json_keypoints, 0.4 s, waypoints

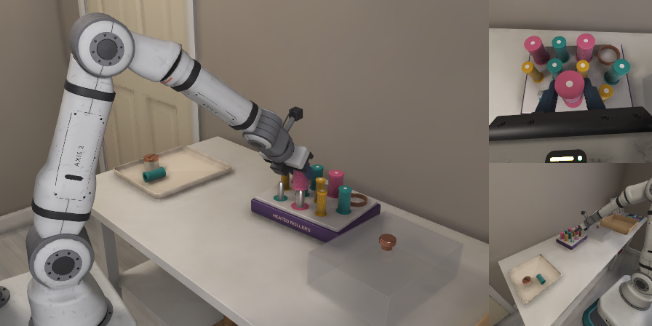R 642 -10 143, 67 23 -70, 32 -95 0, 38. Camera -99 -916 676, 49 77 -40, 84 -54 -1
{"arm": {"points": [561.0, -37.3, 227.4, 632.1, 17.8, 142.8, 651.1, -37.4, 142.9]}}

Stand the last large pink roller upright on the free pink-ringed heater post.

{"arm": {"points": [561.2, -37.1, 202.7, 632.9, 15.3, 117.7, 650.3, -34.9, 118.1]}}
